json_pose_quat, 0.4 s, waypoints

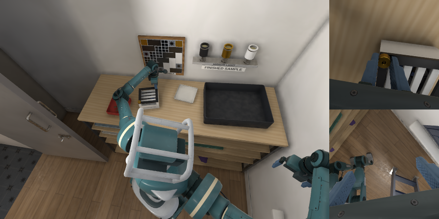R 361 -442 283, 0 0 -100, 0 -100 0, 110. L 474 486 104, 0 0 -100, -76 -65 0, 21. Base. Camera -67 -175 1055, 37 41 -84, 66 -75 -7
{"right": {"position": [0.361, -0.442, 0.283], "rotation": [0.000, 1.000, -0.001, 0.000], "gripper": 0.110}, "left": {"position": [0.474, 0.486, 0.104], "rotation": [0.002, -0.908, 0.419, 0.002], "gripper": 0.021}, "base": [0.000, 0.000, 0.000]}

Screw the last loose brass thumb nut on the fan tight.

{"right": {"position": [0.361, -0.441, 0.283]}, "left": {"position": [0.474, 0.487, 0.103], "rotation": [0.003, -0.603, 0.797, 0.004], "gripper": 0.000}}
